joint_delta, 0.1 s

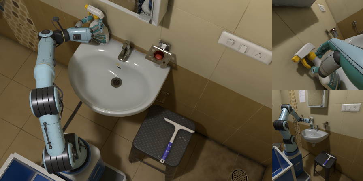R joints -39 -23 62 81 93 -75 13, 853 175 1000, 95 -4 -31, 0 -99 10, 44, tips 18 25 148, 28 87 149, 8 87 149, -12 48 78, -26 47 71. Camera 74 -446 2456, 34 17 -93, 47 -88 1

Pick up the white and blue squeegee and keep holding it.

R483472502527508485503501t500500500i500500500m500501500l500500500
